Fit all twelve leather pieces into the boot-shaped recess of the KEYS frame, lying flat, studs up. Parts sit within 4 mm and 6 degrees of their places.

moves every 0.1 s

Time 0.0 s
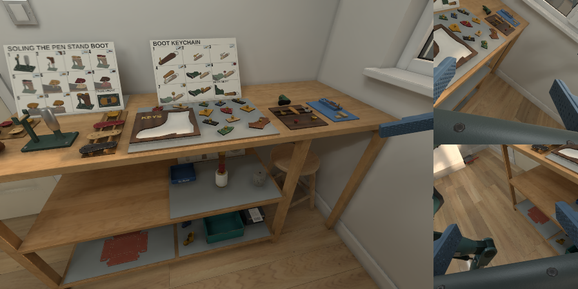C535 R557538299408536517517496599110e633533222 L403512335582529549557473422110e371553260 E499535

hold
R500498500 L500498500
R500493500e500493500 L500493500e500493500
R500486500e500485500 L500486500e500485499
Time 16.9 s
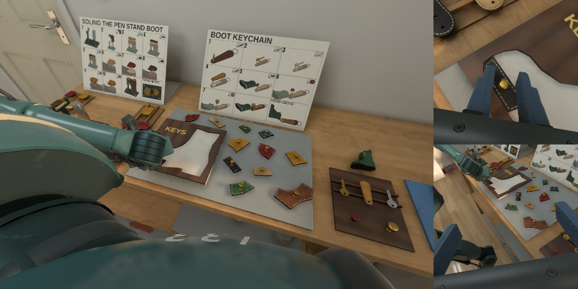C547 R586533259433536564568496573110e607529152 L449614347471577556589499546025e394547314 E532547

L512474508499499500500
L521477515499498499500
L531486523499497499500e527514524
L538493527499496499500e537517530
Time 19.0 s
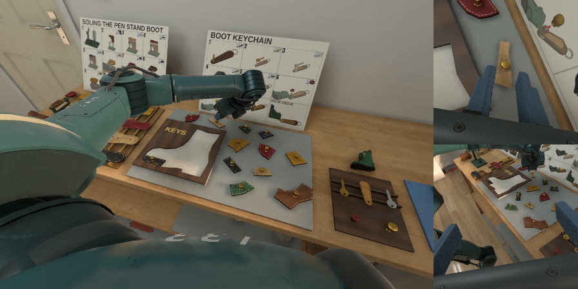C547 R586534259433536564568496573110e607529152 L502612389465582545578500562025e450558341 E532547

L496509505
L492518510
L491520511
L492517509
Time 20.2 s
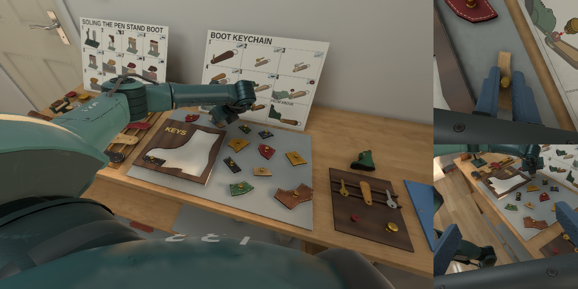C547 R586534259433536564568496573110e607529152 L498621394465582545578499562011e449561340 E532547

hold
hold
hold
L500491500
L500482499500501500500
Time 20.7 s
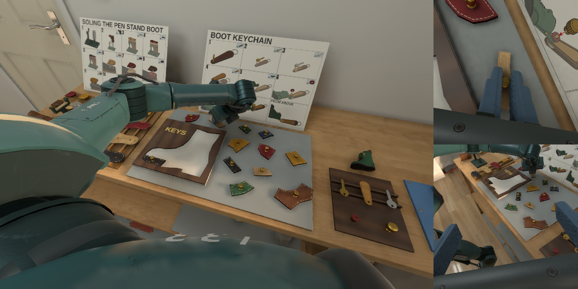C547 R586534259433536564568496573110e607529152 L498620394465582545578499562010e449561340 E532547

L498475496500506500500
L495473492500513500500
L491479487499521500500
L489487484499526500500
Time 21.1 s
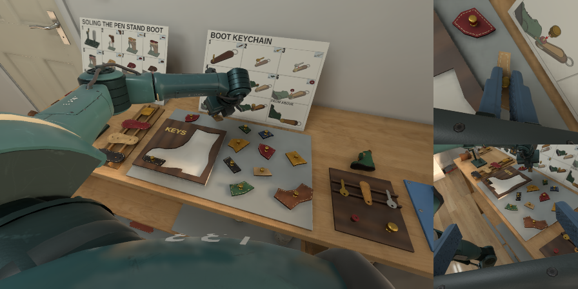C547 R586534259433536564568496573110e607529152 L496609390474582551589499546010e438556340 E532547

L488493482500529500500
L488497481500530501500
L488499480500529501500
L489501480499529500500
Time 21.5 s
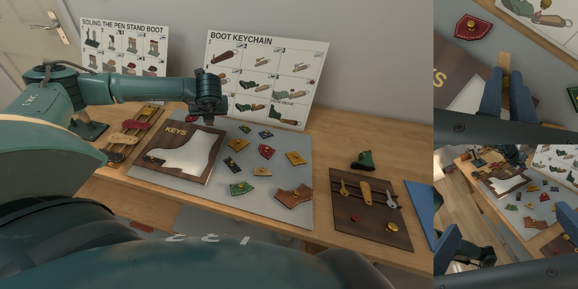C547 R586534259433536564568496573110e607529152 L491607381498582558600500503010e419552334 E532547

L489501480499529500500
L488500480500530500500
L488500480500530500500
L488501480500529500500
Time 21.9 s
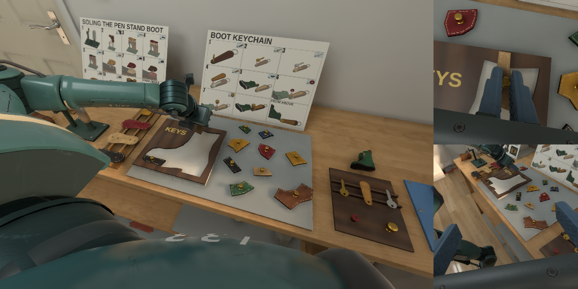C547 R586534259433536564568496573110e607529152 L486607372524582553591500458010e402547323 E532547

L488501480500529500500
L488500479499530500500
L488500479499530499500
L488500479500530499500
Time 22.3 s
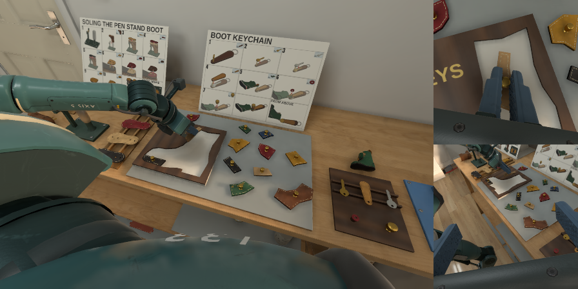C547 R586534259433536564568496573110e607529152 L481607363545582536564499423010e391541311 E532547

L488500479501530500500
L488500478500530500500
L488500478500531500500
L487501478500531500500e495499492
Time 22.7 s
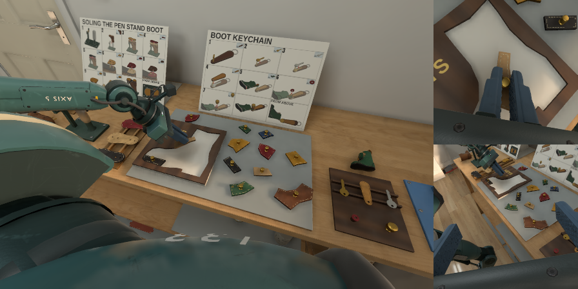C547 R586534259433536564568496573110e607529152 L475607353557581514524500403010e386537304 E532547

L487502477500531500500e497501495
L488503478500530499500e499501499
L489505480500526500500e501501502
L490508484500522500500e502502504
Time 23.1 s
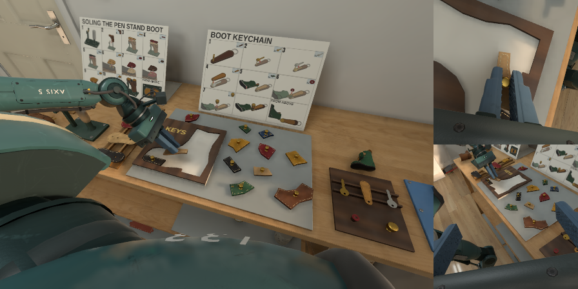C547 R586533259433536564568496573110e607529152 L470608344558581489481500402010e386537303 E532547

L493510489500516500500e503503506
L496511493500509500500e502503504
L498507497500504500500
hold
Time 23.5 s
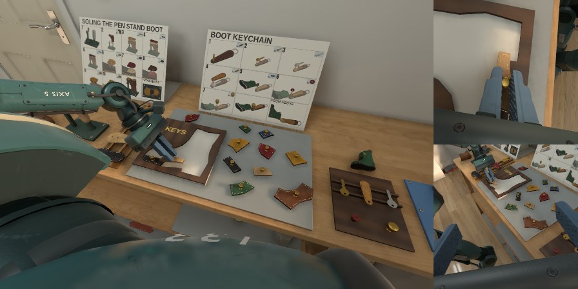C547 R586533259433536564568496573110e607529152 L468612340555581480465501406010e386538304 E532547

hold
hold
hold
L500505499
L500509499500500501500
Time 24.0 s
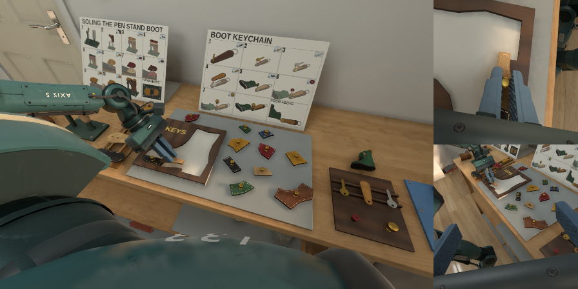C547 R586533259433536564568496573110e607529152 L467614340555581479465500406010e387538305 E532547

L500510500
L500508500
L500506500
L500505500
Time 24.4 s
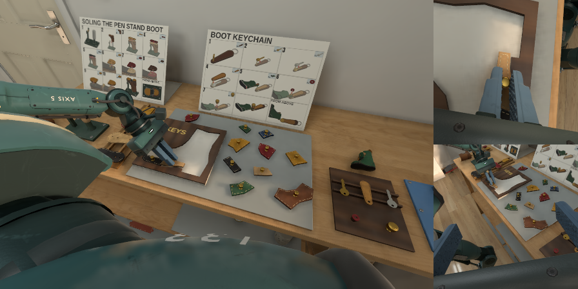C547 R586533259433536564568496573110e607529152 L467617340555581479465500406010e387539306 E532547

L499505499
L497504499
hold
hold
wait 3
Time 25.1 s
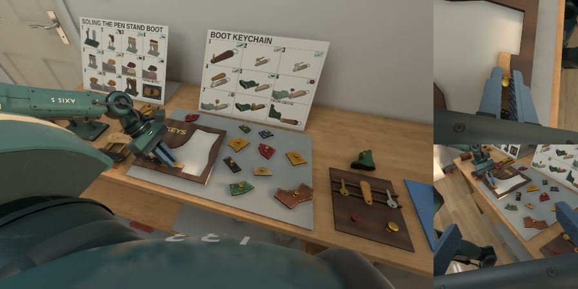C547 R586533259433536564568496573110e607529152 L467618340555581480465500406010e387539306 E532547

L500500499500500500515
hold
L500500500
hold
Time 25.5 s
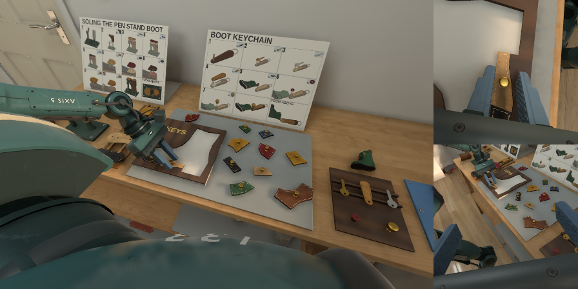C547 R586533259433536564568496573110e607529152 L467618340555581480465500406025e387539306 E532547

L500495500
L500487500
L507480501
L518477503500499500500
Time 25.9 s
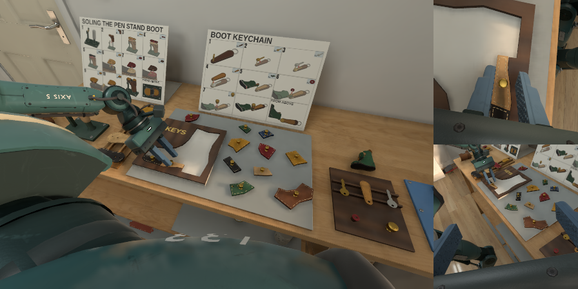C547 R586533259433536564568496573110e607529152 L468613340555581480465500406025e387538305 E532547

L532481505
L544490506499499499500
L550497507
L552500508500499499500e529511534
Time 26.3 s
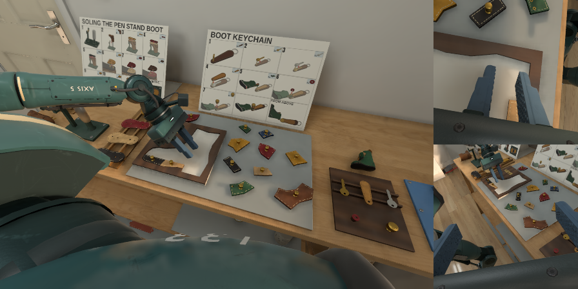C547 R586533259433536564568496573110e607529152 L485608343556581480466500406025e394542315 E532547

L549503507500498499500e530511530
L542505505e527511524
L531507502500499499500e523508518
L521507501
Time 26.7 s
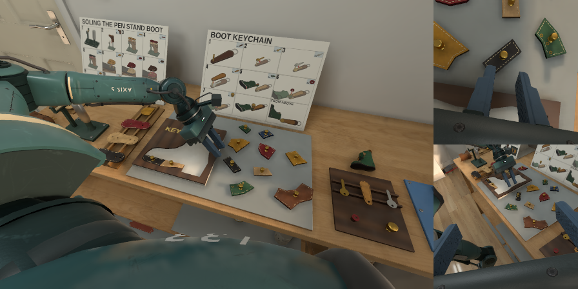C547 R586534259433536564568496573110e607529152 L504610345557580480468500405025e406547326 E532547

L511506500
L504503500
hold
hold
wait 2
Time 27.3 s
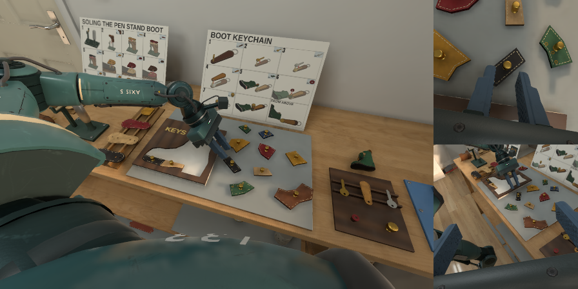C547 R586534259433536564568496573110e607529152 L507612345557580481468500405025e408548328 E532547

L506509497
L512517494
L513519494
L510516495
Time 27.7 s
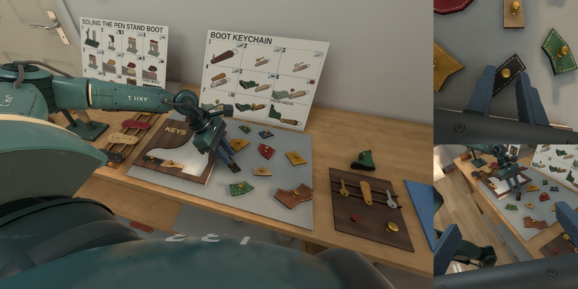C547 R586534259433536564568496573110e607529152 L511617343557580481468500405025e411550330 E532547

L507511497
L504505498
L501502499
hold
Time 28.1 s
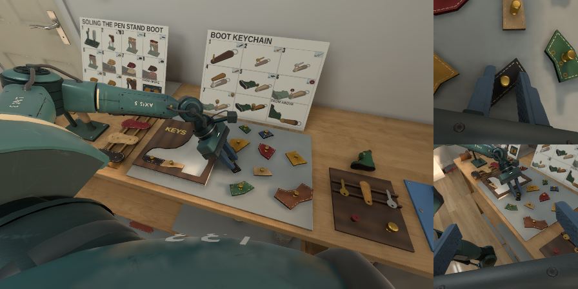C547 R586534259433536564568496573110e607529152 L513620342557580481468500405025e413552331 E532547

L500500500
L500500500500500500475
hold
hold
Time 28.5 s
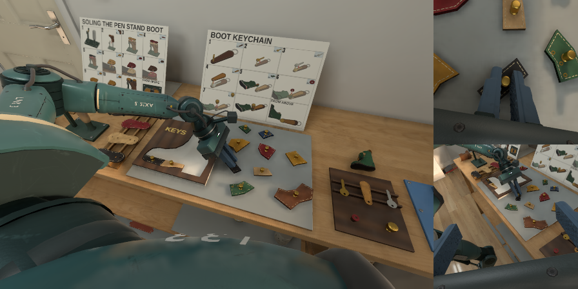C547 R586534259433536564568496573110e607529152 L513620342557580481468500405011e413552331 E532547

hold
hold
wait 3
L500492500
L500483500
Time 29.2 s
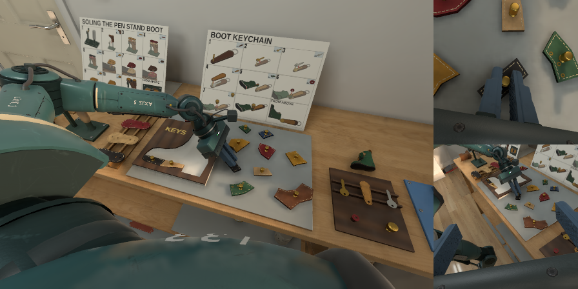C547 R586534259433536564568496573110e607529152 L513619342557580481468500405010e413551331 E532547

L496475499500497500500
L489473498499493500500
L482479497499488500500
L478487496500485500500
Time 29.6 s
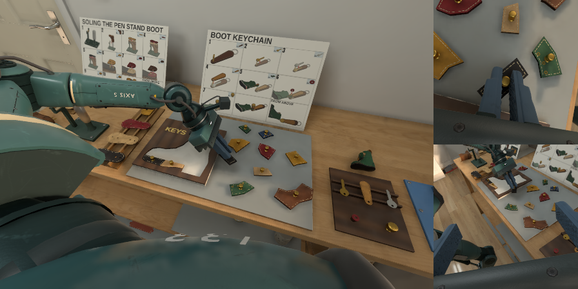C547 R586534259433536564568496573110e607529152 L507608341559580488481499402010e406547326 E532547

L476493495500484500500
L475497495500483500500
L475500495500483500500
L474501495500483500500
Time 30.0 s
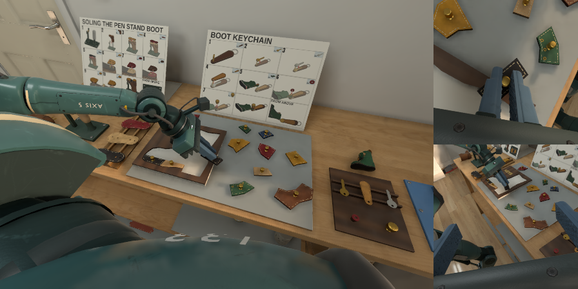C547 R586534259433536564568496573110e607529152 L496607339560580504507500400010e395543316 E532547

L474502496500483500500
L475503496500484501500
L478506496500486501500
L482508496500488500500
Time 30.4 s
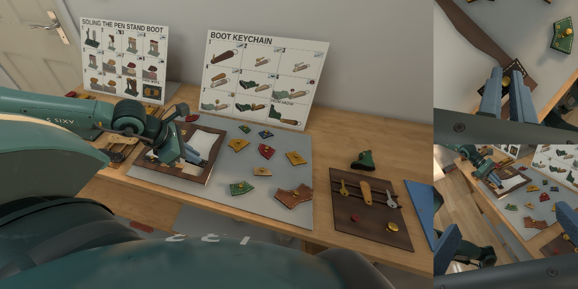C547 R586534259433536564568496573110e607529152 L487608337558580517528500404010e387539306 E532547

L488510497500492500500
L493511499500495500500
L496508500
hold
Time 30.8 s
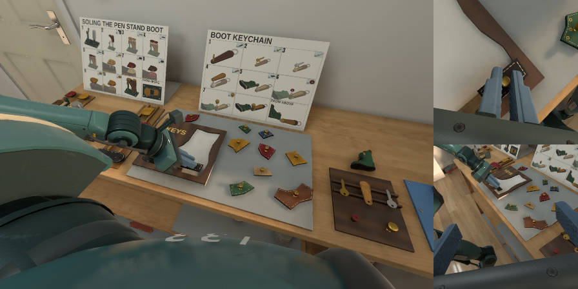C547 R586534259433536564568496573110e607529152 L483612336556580521536500407010e386538304 E532547

L500500500
hold
hold
L501504500
L501508499
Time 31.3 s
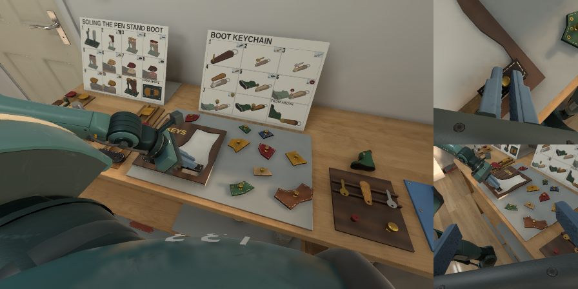C547 R586534259433536564568496573110e607529152 L483614336556580521536500407010e386538304 E532547

L500509499
L500508500
L500507500
L500506500
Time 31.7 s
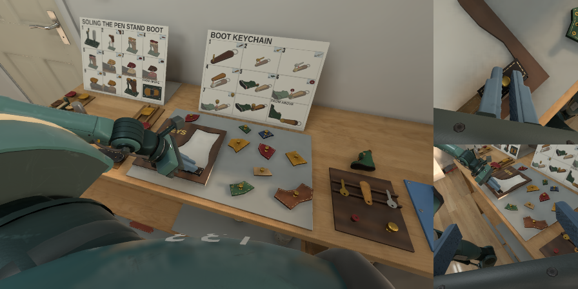C547 R586534259433536564568496573110e607529152 L483617336556580521536499407010e387539306 E532547

L499504499
L499503498
hold
L500500499
